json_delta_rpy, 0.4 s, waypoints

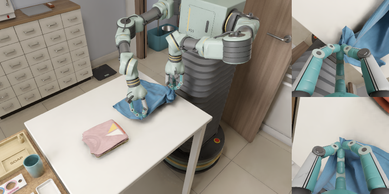R 578 91 899, 2 41 -91, 0 -91 -41, 2, tips 0 -5 147, 8 7 147, -8 6 147. L 378 98 963, 0 6 -100, 97 -25 -2, 0, tips 0 8 147, 7 -4 148, -7 -5 148. Base. Camera 1070 662 1642, -51 -57 -65, -74 67 0

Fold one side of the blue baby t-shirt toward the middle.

{"right": {"position": {"x": -0.5, "y": -5.7, "z": 2.2}, "rotation": {"roll": 9.1, "pitch": 0.0, "yaw": -0.1}, "grip": 0.23, "thumb": {"thumb_x": 0.0, "thumb_y": 26.7, "thumb_z": -18.8}, "index": {"index_x": -31.5, "index_y": -20.4, "index_z": -26.9}, "middle": {"middle_x": 30.0, "middle_y": -18.7, "middle_z": -26.4}}, "left": {"position": {"x": -0.7, "y": -13.2, "z": 9.7}, "rotation": {"roll": 7.7, "pitch": 0.1, "yaw": 0.0}, "grip": 0.26, "thumb": {"thumb_x": 0.0, "thumb_y": -27.8, "thumb_z": -18.8}, "index": {"index_x": -31.7, "index_y": 19.2, "index_z": -28.7}, "middle": {"middle_x": 33.3, "middle_y": 20.9, "middle_z": -29.7}}, "base": {"forward": 0.2, "left": 0.0, "turn_left": 0.0}}
